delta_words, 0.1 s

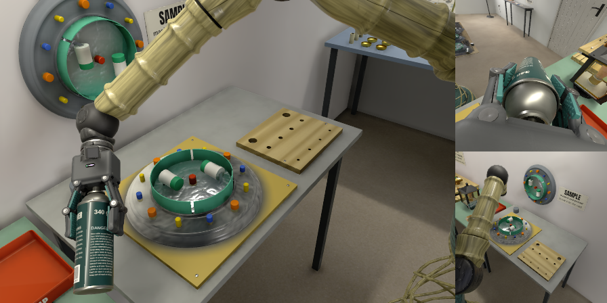R -260 507 458, 12 46 -88, -99 13 -7, 64. Base. Camera 691, -2 59 81, 100 3 0

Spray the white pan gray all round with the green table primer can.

R left 22 up 3 away 19 cw 4 tipleft 1 close 10 B500500500
